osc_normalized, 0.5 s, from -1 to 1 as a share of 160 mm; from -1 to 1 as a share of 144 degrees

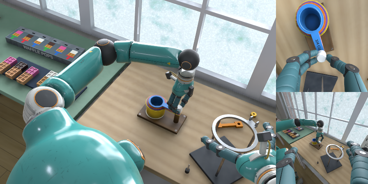R 293 -226 409, 57 73 -37, 81 -57 11, 126, tips 0 -75 146, 12 74 147, -12 74 147. L 506 78 99, 0 -1 -100, 100 -5 0, 20, tips 0 19 145, 12 -18 146, -12 -19 146. Base. Camera -198 -360 988, 51 48 -71, 72 -69 5

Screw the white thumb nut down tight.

[0.000, 0.000, 0.000, 0.000, 0.000, 0.000, -1.00, 0.000, 0.000, 0.000, 0.000, 0.000, 0.000, 0.000, 0.000, 0.000, -0.006, -0.013, 0.000, 0.004, -0.002, -0.444, 0.92, 0.000, 0.000, 0.000, 0.000, 0.000, 0.000, 0.000, 0.000, 0.000, 0.000, 0.000, 0.000]
